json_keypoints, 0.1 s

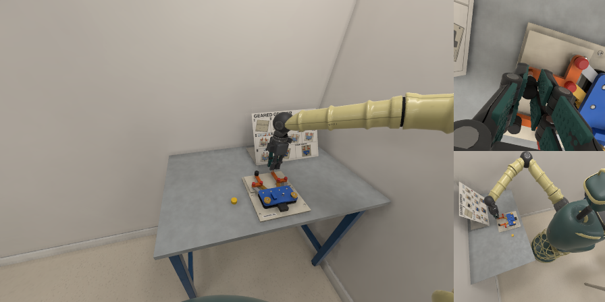R 737 -211 86, 0 0 -100, -97 -25 0, 15. Base. Camera 138 3 577, 82 3 -57, 4 -100 0
{"arm": {"points": [736.6, -211.4, 206.2, 753.7, -206.9, 86.2, 719.8, -215.6, 86.2]}, "base": [0.0, 0.0, 0.000]}

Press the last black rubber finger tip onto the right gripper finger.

{"arm": {"points": [737.5, -216.1, 200.8, 747.4, -213.3, 80.8, 728.0, -218.3, 80.8]}}
